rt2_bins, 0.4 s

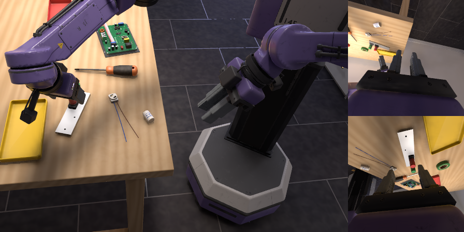R 540 -504 119, -45 -13 -88, 26 -97 0, 62. L 493 -156 207, 33 -48 -81, 82 57 -1, 26. Camera 942 -84 711, -61 -20 -77, -41 91 9

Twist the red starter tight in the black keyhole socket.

1 128 128 128 128 128 128 86 128 128 128 128 128 128 184
